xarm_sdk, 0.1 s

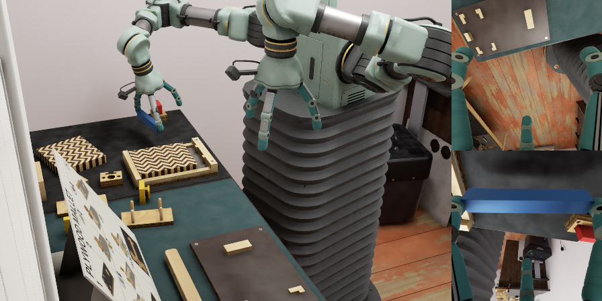R 339 -353 87, -31 3 -95, -53 -84 14, 142, tips 0 -87 144, 74 46 144, -57 33 151. L 451 295 323, 0 0 -100, 0 -100 0, 142, tips 0 82 147, 71 -41 147, -71 -41 147. Base. Camera 1146 1043 812, -53 -70 -47, -80 60 0
right.set_servo_cartesian([338.5, -353.0, 87.0, 171.4, 15.9, -34.4])
right.set_gripper_position(850)
right.move_thumb(0.0, -87.0, 143.7)
right.move_index(74.3, 46.3, 143.8)
right.move_middle(-57.1, 33.3, 151.0)
left.set_servo_cartesian([450.7, 295.5, 322.6, -179.9, 0.1, 0.1])
left.set_gripper_position(850)
left.move_thumb(0.0, 82.0, 146.6)
left.move_index(71.1, -41.0, 146.5)
left.move_middle(-71.1, -41.0, 146.5)
base.move(0.0, 0.0, 0.0)

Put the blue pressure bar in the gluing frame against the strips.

right.set_servo_cartesian([328.2, -284.0, 101.4, 172.0, 16.9, -38.4])
right.set_gripper_position(775)
right.move_thumb(-1.0, -75.8, 147.7)
right.move_index(64.3, 30.4, 149.8)
right.move_middle(-57.9, 33.2, 151.1)
left.set_servo_cartesian([451.2, 295.9, 322.2, -180.0, 0.1, 0.1])
base.move(0.0, -0.1, 0.0)
